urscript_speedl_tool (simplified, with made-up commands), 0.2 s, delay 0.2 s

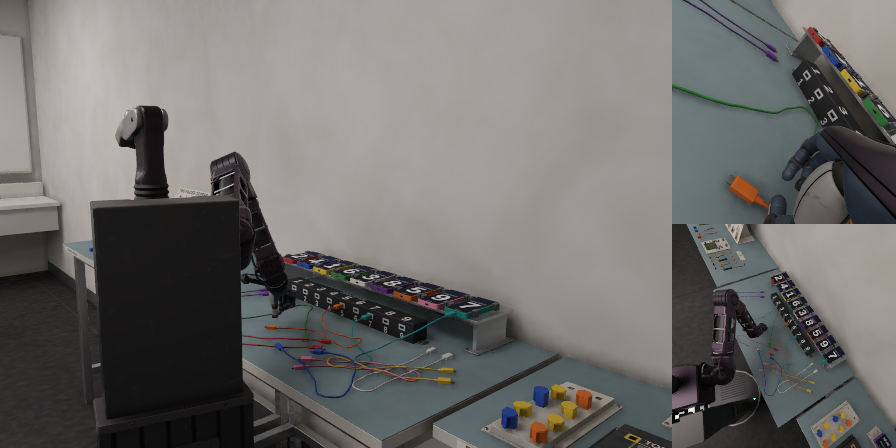R -160 531 1538, 0 100 0, 23 0 97, 8, tips 14 25 91, 15 54 92, 6 36 62, -8 34 55, -18 33 50. Base. Camera 569, 0 17 99, 100 -1 0

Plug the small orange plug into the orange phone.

speedl(in_tool([0.002, 0.003, 0.074, 0.00, 0.00, -0.02]), a=5)
rq_move(230)
set_thumb([0.000, 0.000, 0.000])
set_index([0.000, 0.000, 0.000])
set_middle([0.000, 0.000, 0.000])
set_ring([0.000, 0.000, 0.000])
set_little([0.000, 0.000, 0.000])
set_base([0.000, 0.000, 0.00])
